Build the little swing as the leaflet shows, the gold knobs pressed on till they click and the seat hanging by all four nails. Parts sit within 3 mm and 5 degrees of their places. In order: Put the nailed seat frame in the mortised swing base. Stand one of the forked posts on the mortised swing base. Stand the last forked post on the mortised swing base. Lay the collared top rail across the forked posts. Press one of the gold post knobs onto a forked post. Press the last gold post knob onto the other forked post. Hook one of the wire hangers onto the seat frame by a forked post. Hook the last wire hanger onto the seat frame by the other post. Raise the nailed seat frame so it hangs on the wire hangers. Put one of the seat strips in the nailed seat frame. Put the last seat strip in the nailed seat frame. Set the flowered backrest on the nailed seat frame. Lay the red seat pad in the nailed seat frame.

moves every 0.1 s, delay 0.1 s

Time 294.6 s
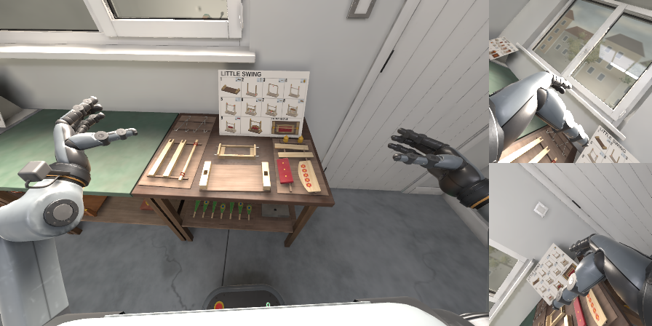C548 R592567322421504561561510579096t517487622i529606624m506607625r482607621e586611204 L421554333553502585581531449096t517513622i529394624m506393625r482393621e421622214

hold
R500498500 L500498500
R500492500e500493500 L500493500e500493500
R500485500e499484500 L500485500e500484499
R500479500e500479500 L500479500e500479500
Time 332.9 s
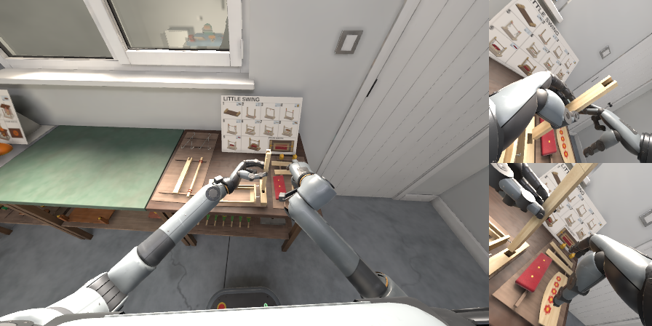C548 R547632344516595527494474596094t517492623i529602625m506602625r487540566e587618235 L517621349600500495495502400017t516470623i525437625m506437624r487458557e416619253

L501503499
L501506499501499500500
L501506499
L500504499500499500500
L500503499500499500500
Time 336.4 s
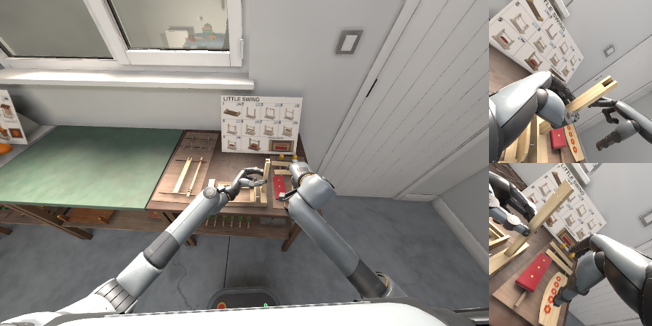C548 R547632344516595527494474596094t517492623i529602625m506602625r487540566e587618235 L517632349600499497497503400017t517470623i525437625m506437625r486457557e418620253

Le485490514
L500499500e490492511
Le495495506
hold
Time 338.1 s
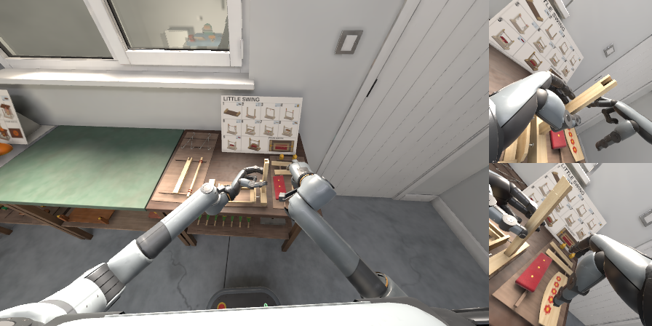C548 R547632344516595527494474596094t517492623i529602625m506602625r487540566e587618235 L517632349600499497497503400035t516479624i526428625m506427625r487460564e413617258

Lr500500502
hold
hold
hold
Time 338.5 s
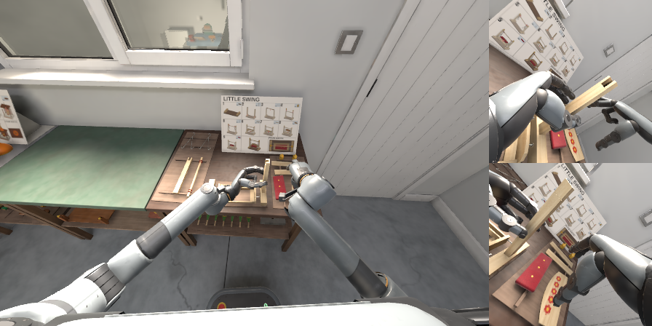C548 R547632344516595527494474596094t517492623i529602625m506602625r487540566e587618235 L517632349600499497497503400036t516479624i526427625m506427625r487460566e413617258

hold
L491500500
L480500500
L471500500503503502500
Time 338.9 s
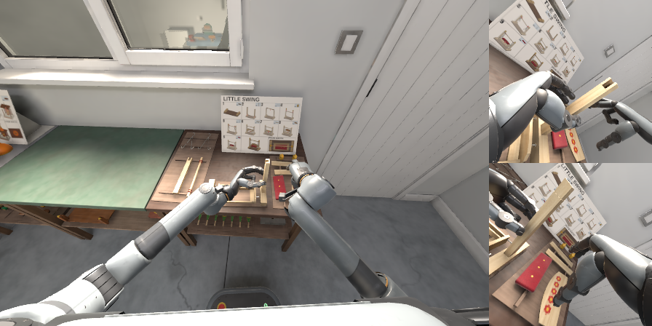C548 R547632344516595527494474596094t517492623i529602625m506602625r487540566e586618235 L513632349600500497497502400036t516479624i526427625m506427625r487460566e411617256

L465499502507506505500
L458499506511510510500e483490504
L454498511515514514500
L451497514517516516500
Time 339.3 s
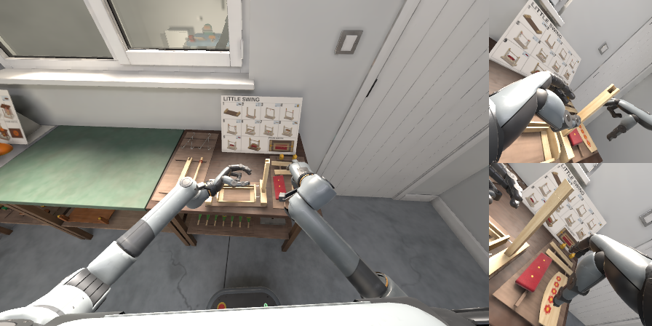C548 R547632344516595527494474596094t517492623i529602625m506602625r487540566e587618235 L496632351598515484482517403036t516479624i526427625m506427625r487460566e405613257

L451497515518517516500
L452496515518517516500
L455496515518517516500e491476531
L457497514518517517500
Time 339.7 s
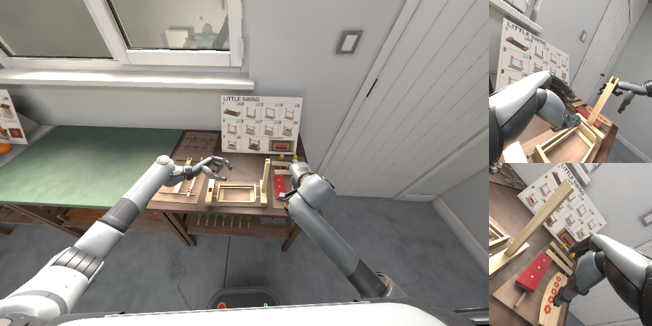C548 R548632344516595527494474596094t517492623i529602625m506602625r487540566e587618235 L475632357585544470453533418036t516479624i526427625m506427625r487460566e401605268

L459497514518517517500
L461498513518517516500
L462500513518516517500
L463502512517516517500
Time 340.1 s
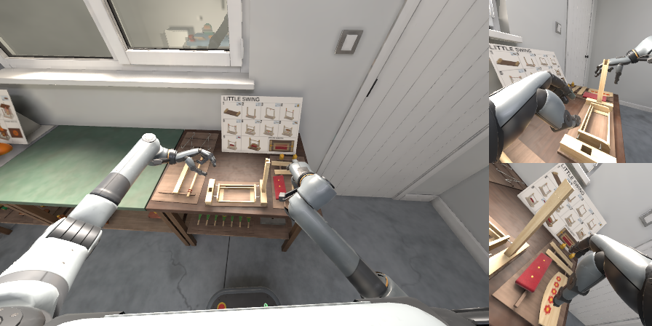C548 R547631344516595527494474596094t517492623i529602625m506602625r487540566e587618235 L456632363562571467427538443036t516479624i526427625m506427625r487460566e401594280

L463504512517517517500
L463506512518517516500
L464508512518516516500
L465511511518516517500
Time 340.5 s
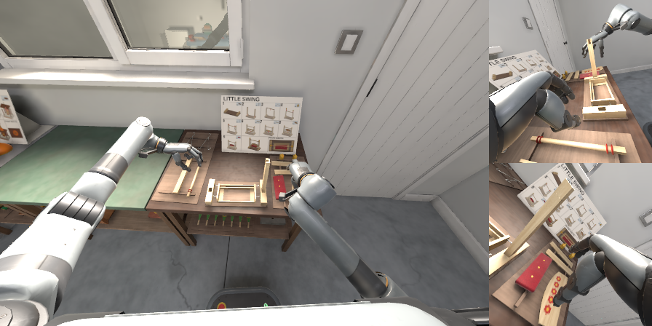C548 R547632344516595527494474596094t517492623i529602625m506602625r487540566e587618235 L439635369535591477408529473036t516479624i526427625m506427625r487460566e404585290

L467514511518516517500
L472516509517516517500
L479517507516515516500
L487515505514512513500e494500496
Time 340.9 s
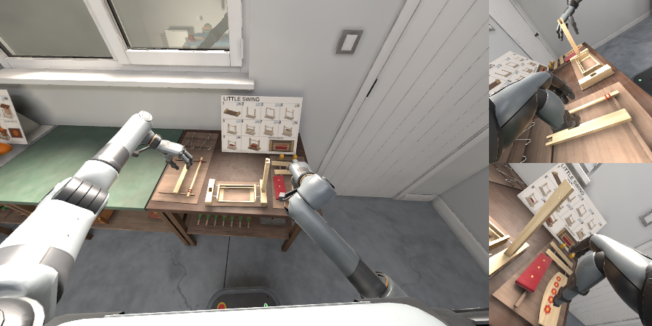C548 R547632344516595527494474596094t517492623i529602625m506602625r487540566e587618235 L425642374509600497400509501036t516479624i526427625m506427625r487460566e406581293

L494512502511509510500
L498512500506506506500
L500513499
L501508501
